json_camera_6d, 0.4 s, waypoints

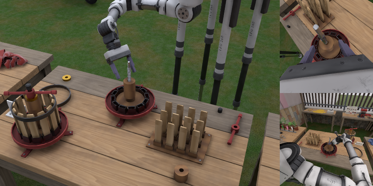R -64 -92 1421, 40 91 5, -80 38 -46, 78. Base. Camera 1016, -1 -78 -62
{"arm": {"position": [-0.064, -0.092, 1.421], "rotation": [0.437, -0.146, -0.887, -0.804, 0.378, -0.459], "gripper": 0.078}, "base": [0.000, 0.000, 0.000]}

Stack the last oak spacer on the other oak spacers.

{"arm": {"position": [-0.027, -0.074, 1.339], "rotation": [0.583, 0.351, -0.732, -0.804, 0.380, -0.458], "gripper": 0.078}, "base": [0.000, 0.000, 0.000]}
